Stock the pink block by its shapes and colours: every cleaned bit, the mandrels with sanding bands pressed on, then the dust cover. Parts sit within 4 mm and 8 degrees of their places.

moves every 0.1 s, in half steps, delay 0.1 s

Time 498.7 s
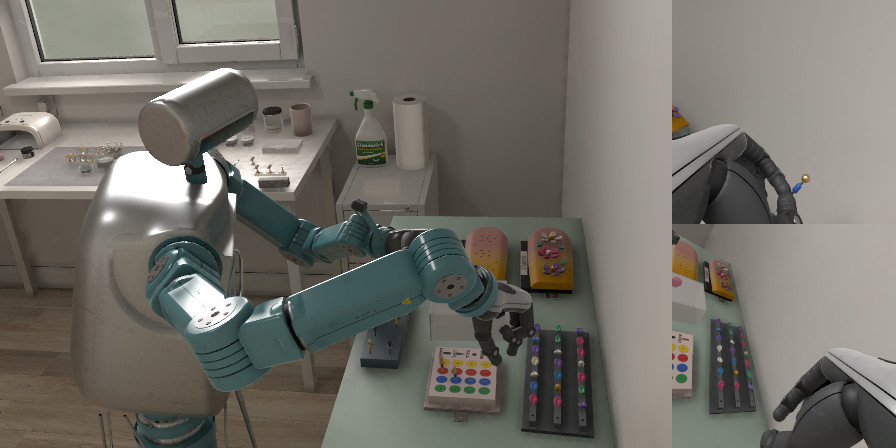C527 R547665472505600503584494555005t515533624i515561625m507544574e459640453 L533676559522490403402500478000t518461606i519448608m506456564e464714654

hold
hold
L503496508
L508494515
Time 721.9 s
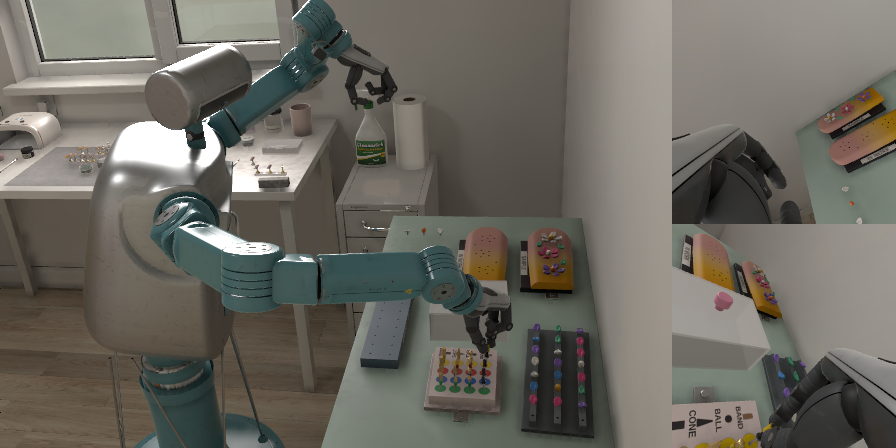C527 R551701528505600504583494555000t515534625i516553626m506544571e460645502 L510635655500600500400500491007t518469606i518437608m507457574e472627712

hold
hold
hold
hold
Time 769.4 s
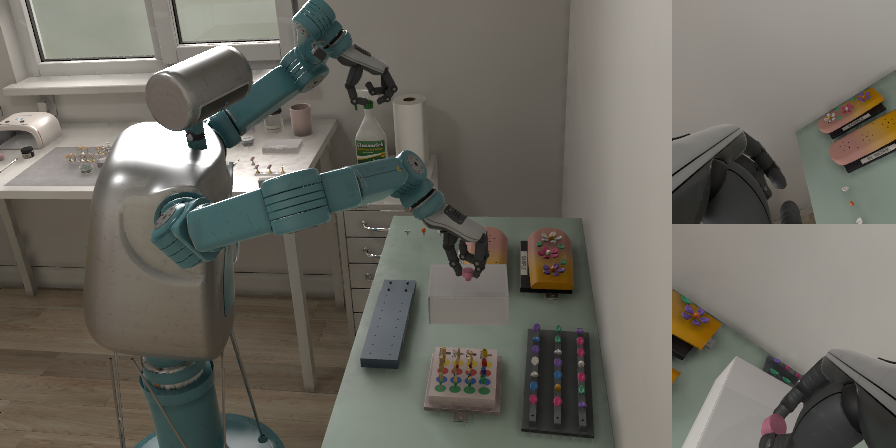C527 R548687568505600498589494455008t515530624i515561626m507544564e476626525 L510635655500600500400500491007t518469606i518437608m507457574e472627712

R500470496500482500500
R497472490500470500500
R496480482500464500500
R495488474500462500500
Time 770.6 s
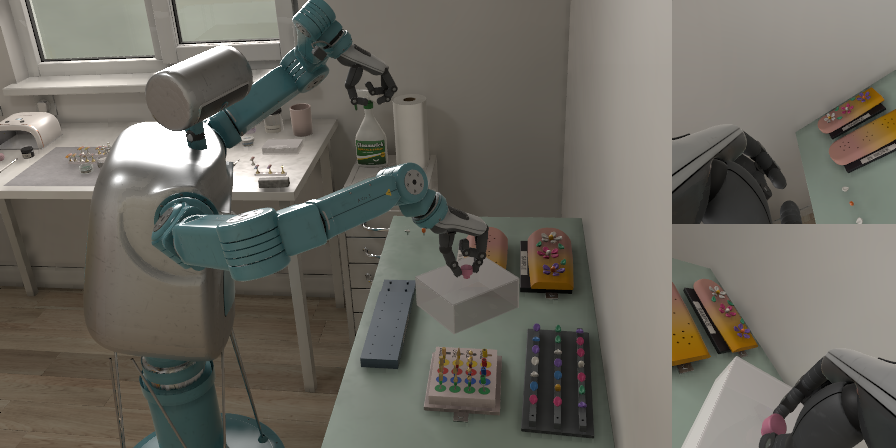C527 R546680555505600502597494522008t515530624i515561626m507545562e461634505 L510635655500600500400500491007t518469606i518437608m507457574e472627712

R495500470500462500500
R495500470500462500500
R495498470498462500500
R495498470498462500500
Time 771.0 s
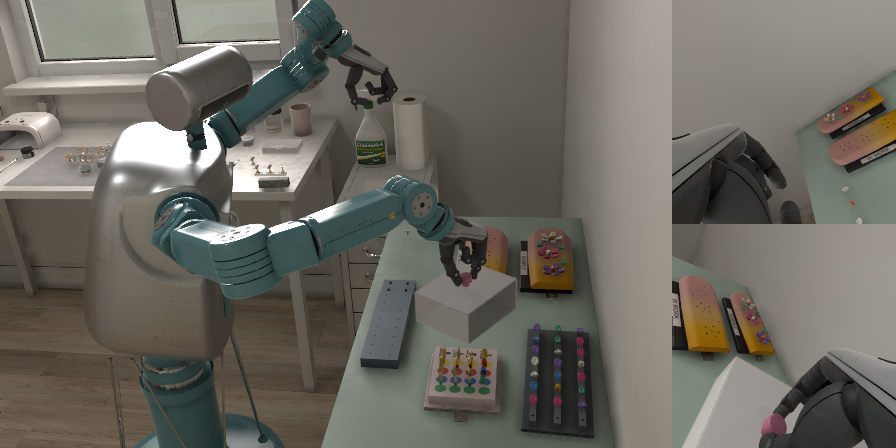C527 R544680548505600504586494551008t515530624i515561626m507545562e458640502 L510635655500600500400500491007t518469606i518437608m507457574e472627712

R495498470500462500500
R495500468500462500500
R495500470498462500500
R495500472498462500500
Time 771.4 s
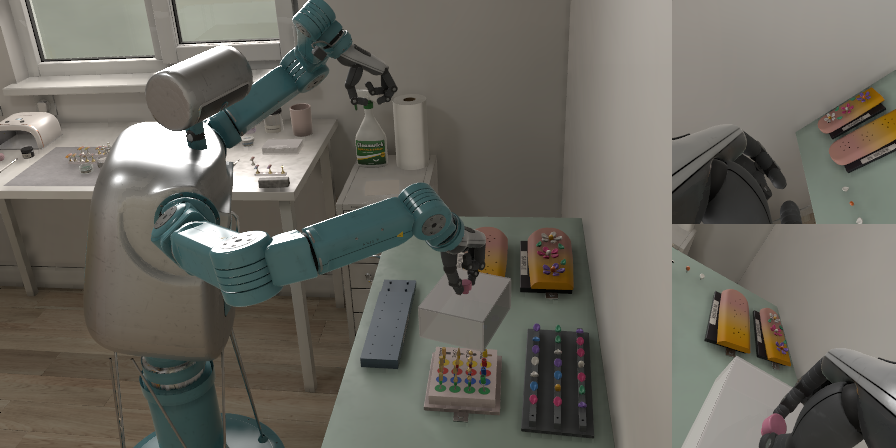C527 R543680542504600505571494570008t515530624i515561626m507545562e458641502 L510635655500600500400500491007t518469606i518437608m507457574e472627712

R495500470500466500500
R495498470500472500500
R495500470500484500500
R493500471
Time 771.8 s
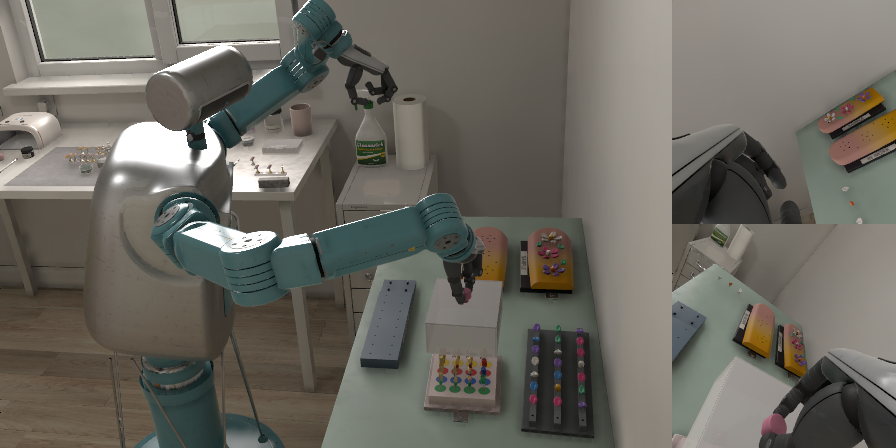C527 R542680535503600505550494586008t515530624i515561626m507545562e462643504 L510635655500600500400500491007t518469606i518437608m507457574e472627712

R493500471498500500500
R495498470
R495500470
R495502470
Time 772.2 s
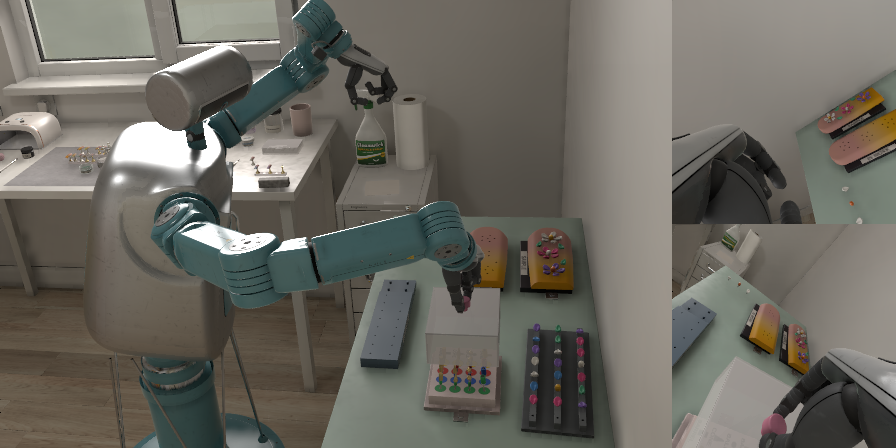C527 R541680530502600505549495587008t515530624i515561626m507545562e461643503 L510635655500600500400500491007t518469606i518437608m507457574e472627712

R495508474
R496516478
R497522486
R499526494t502514496
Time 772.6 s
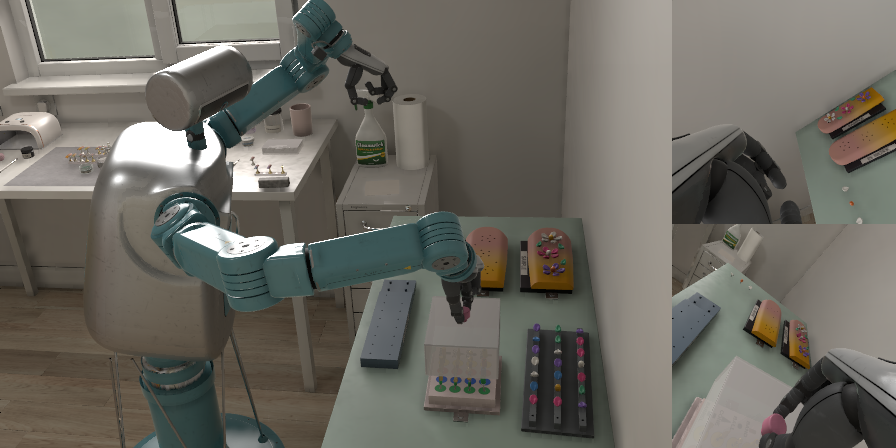C527 R540682524502600505549495587008t515530624i515561626m507545562e460644502 L510635655500600500400500491007t518469606i518437608m507457574e472627712

R500530500
R500528500
R500518500
R500510500
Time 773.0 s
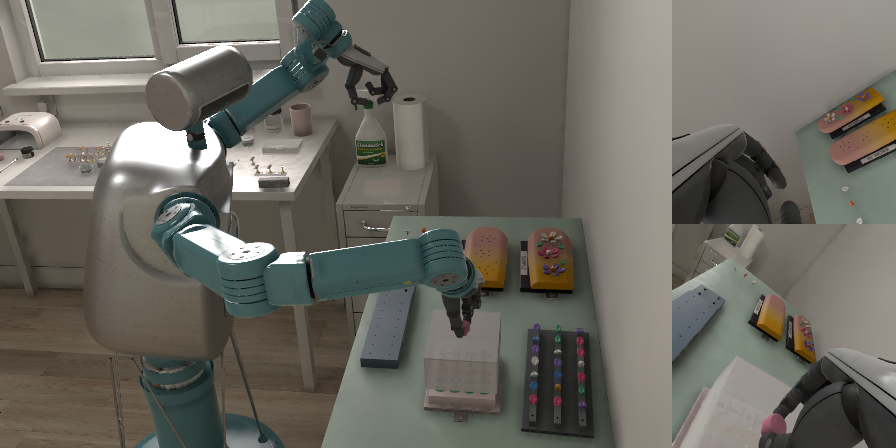C527 R540688523502600505550495587008t515530624i515561626m507545562e459646501 L510635655500600500400500491007t518469606i518437608m507457574e472627712

hold
R500500500
hold
hold
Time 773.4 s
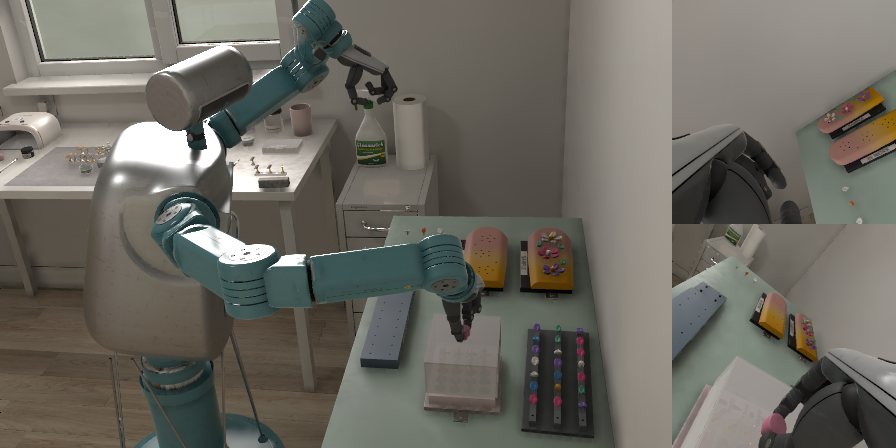C527 R540690523502600505549495587008t515530624i515561626m507545562e459647501 L510635655500600500400500491007t518469606i518437608m507457574e472627712

R500500500500498500500
R500504502
R500508502500498500500
R500508502
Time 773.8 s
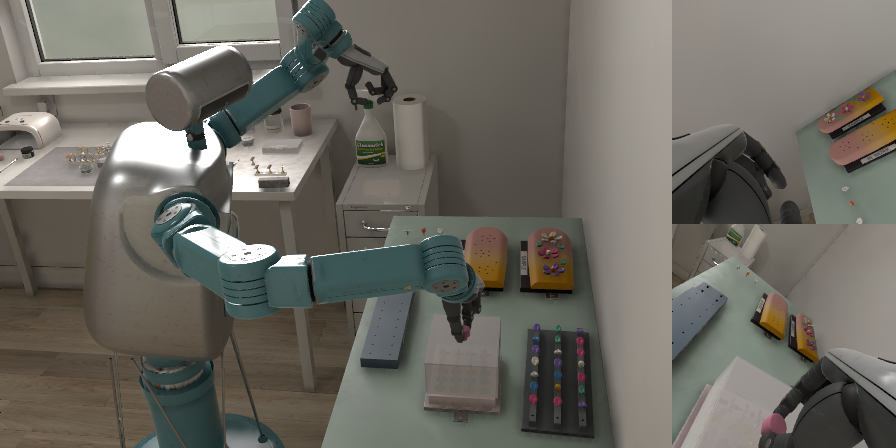C527 R540691523502600505549495587008t515530624i515561626m507545562e460647501 L510635655500600500400500491007t518469606i518437608m507457574e472627712

R500508500
R500510500
R500512500
R500512500
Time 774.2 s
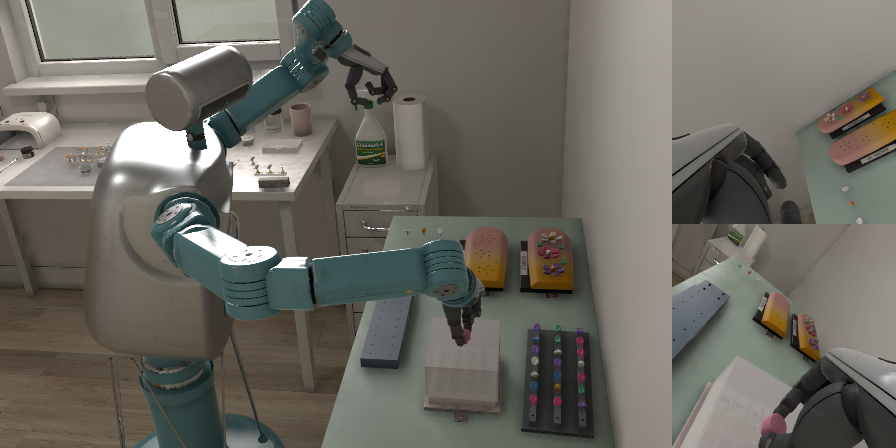C527 R540692523502600505548495587008t515530624i515561626m507545562e460647501 L510635655500600500400500491007t518469606i518437608m507457574e472627712

R500510500
R500508500
R500508500
R498508500
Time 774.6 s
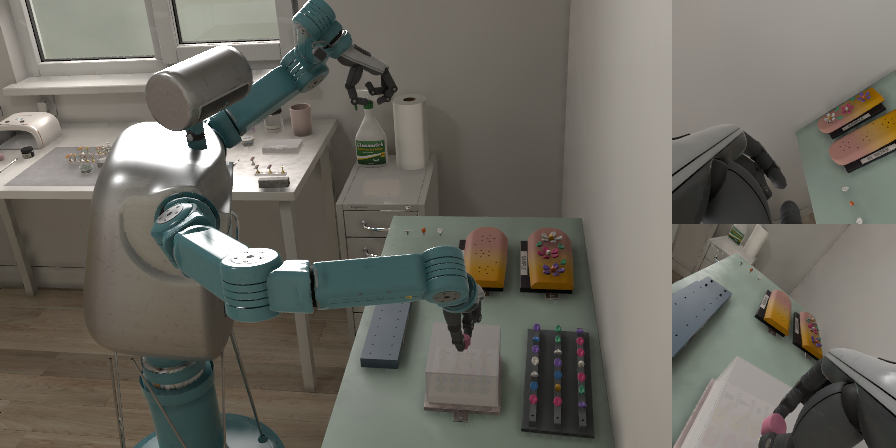C527 R540695523502600505548495587008t515530624i515561626m507545562e460648501 L510635655500600500400500491007t518469606i518437608m507457574e472627712

R498506500
R500504500
R500502500
R500502500
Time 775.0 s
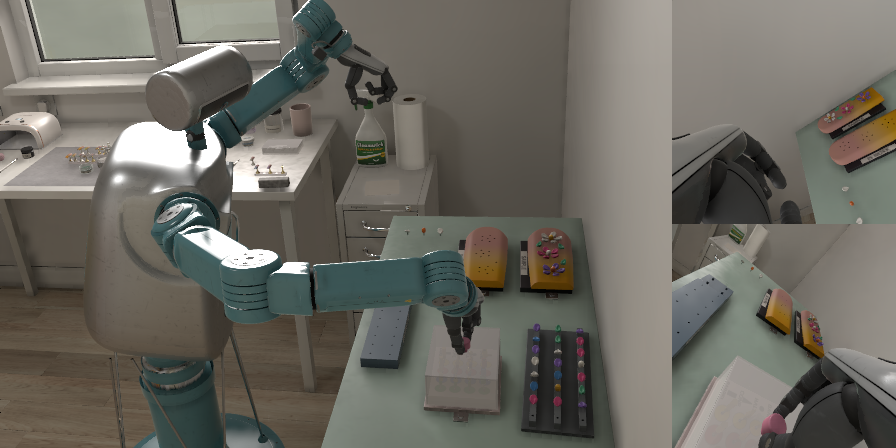C527 R540696523502600505548495587008t515530624i515561626m507545562e459649501 L510635655500600500400500491007t518469606i518437608m507457574e472627712

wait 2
Rt501507498i501493498
Rt500499500i500499500
R500504500i500501500
Rt500499500i500502500
R500502500t500498500i500502500
Rt500497500i500503500
Rt500492500i500509500m500499504
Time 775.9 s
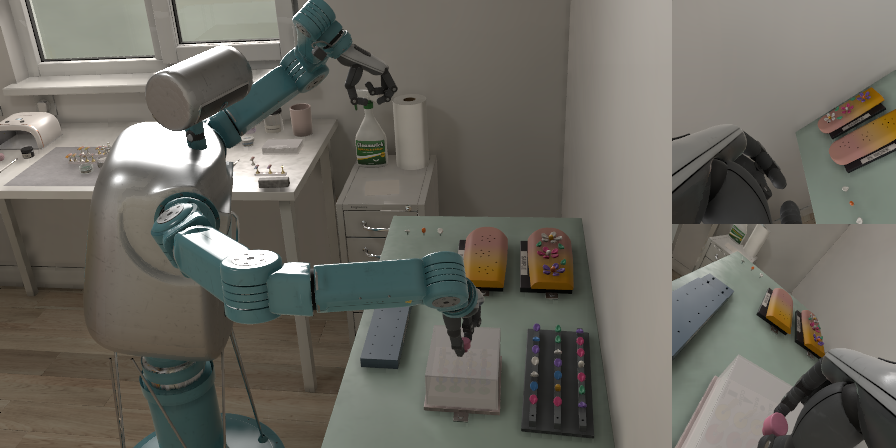C527 R540697523502600505548495587012t515528624i515564626m507545562e460649501 L510635655500600500400500491007t518469606i518437608m507457574e472627712

Rt500494500i500508500
Rt500497500i500505500m500498508
Rm500499507
R500496500m499500506
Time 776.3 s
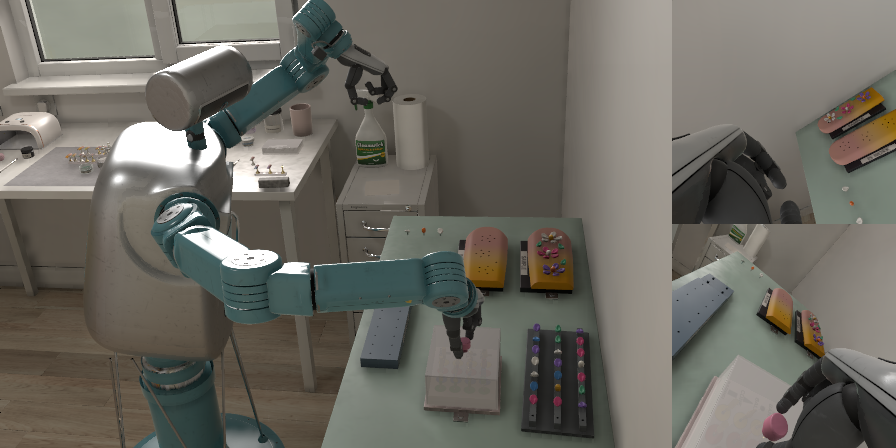C527 R540697523502600505548495587021t515521624i515571626m507544567e460649501 L510635655500600500400500491007t518469606i518437608m507457574e472627712

R500490500m499501504
R500474500m500500502
R500454500m500500502
R492434497
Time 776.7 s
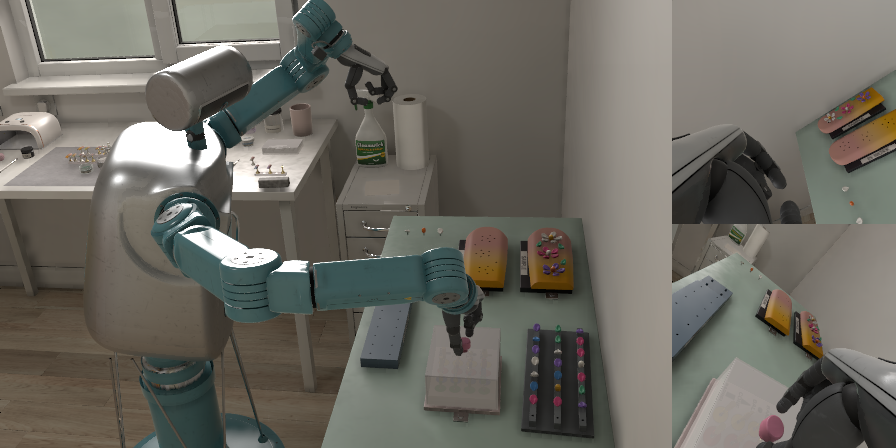C527 R540694523502600505548495587021t515522624i515572626m506543573e459648501 L510635655500600500400500491007t518469606i518437608m507457574e472627712

R477420490
R456424483
R433444473
R422464468
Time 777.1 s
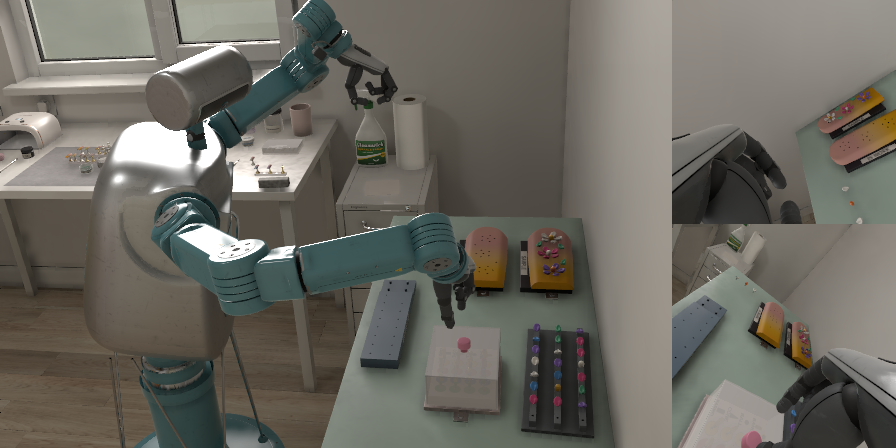C527 R535679522503600505548495587021t515522624i515572626m506543574e455644499 L510635655500600500400500491007t518469606i518437608m507457574e472627712

R422476468
R435484473
R454490481
R471494489
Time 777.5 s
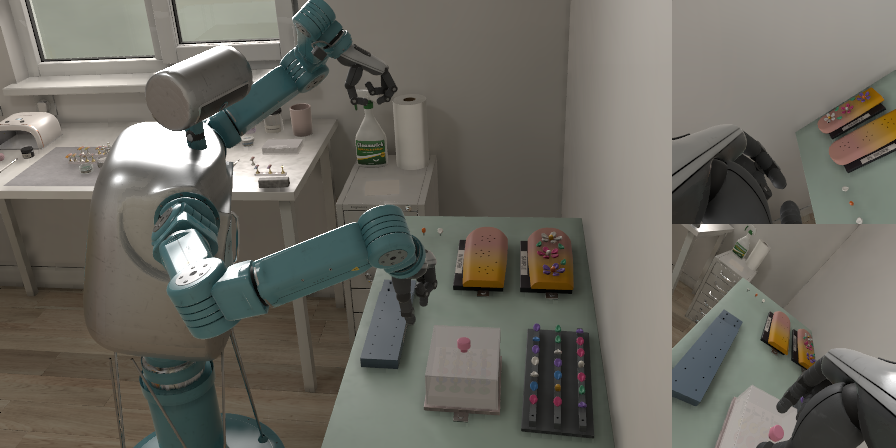C527 R518672514503600505548494587021t515522624i515572626m506543574e441649493 L510635655500600500400500491007t518469606i518437608m507457574e472627712

R485496494
R494498497
hold
hold
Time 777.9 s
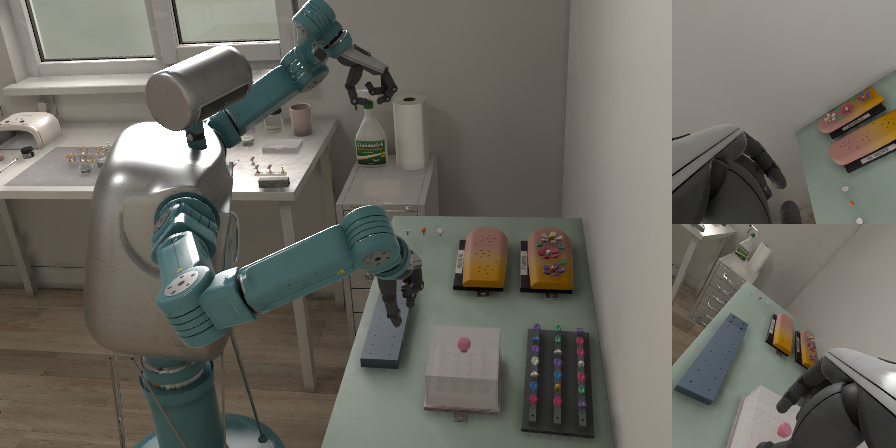C527 R515672513503600505548495587021t515522624i515572626m506543574e439650492 L510635655500600500400500491007t518469606i518437608m507457574e472627712

hold
hold
hold
hold
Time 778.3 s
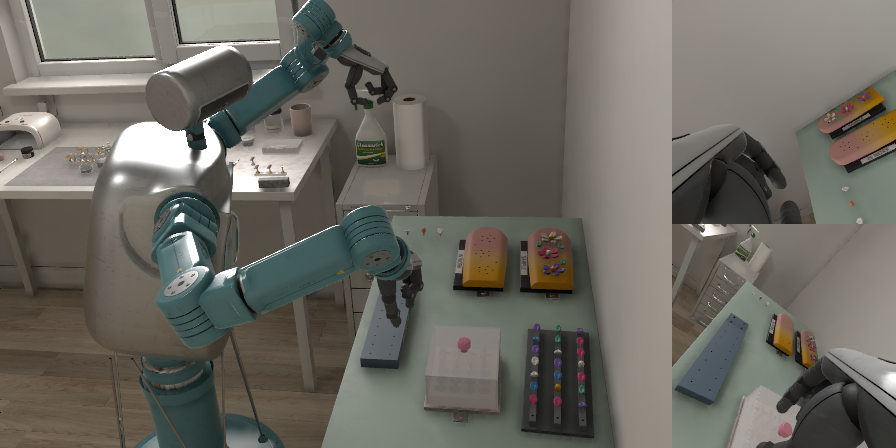C527 R515672513502600505548495587021t515522624i515572626m506543574e439650492 L510635655500600500400500491007t518469606i518437608m507457574e472627712

hold
hold
hold
hold
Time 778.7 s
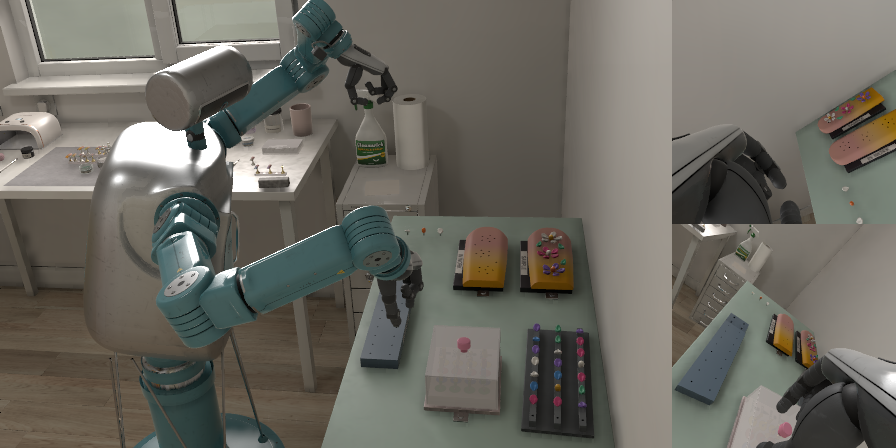C527 R515672513502600505548495587021t515522624i515572626m506543574e440650492 L510635655500600500400500491007t518469606i518437608m507457574e472627712

done
